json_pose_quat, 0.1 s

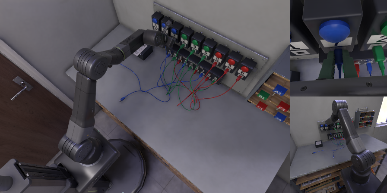R 855 31 263, 70 0 -71, 1 -100 0, 14. Base. Camera 230 -451 1145, 25 37 -90, 66 -74 -12
{"arm": {"position": [0.855, 0.031, 0.263], "rotation": [0.001, 0.925, 0.003, 0.380], "gripper": 0.014}, "base": [0.000, 0.000, 0.000]}

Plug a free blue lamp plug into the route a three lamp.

{"arm": {"position": [0.855, 0.030, 0.262], "rotation": [0.001, 0.925, 0.003, 0.379], "gripper": 0.030}}
